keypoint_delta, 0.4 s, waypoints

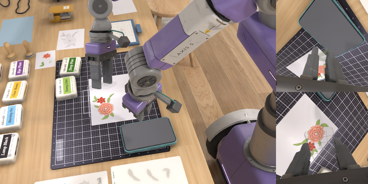R -140 631 715, -5 91 -41, -44 -39 -81, 50. L -22 639 591, -5 95 30, -69 19 -70, 18. Camera 1487, -3 69 72, 100 5 0

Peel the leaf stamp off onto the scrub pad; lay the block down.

R490508476476501560492533564 L508517515510504450504515445
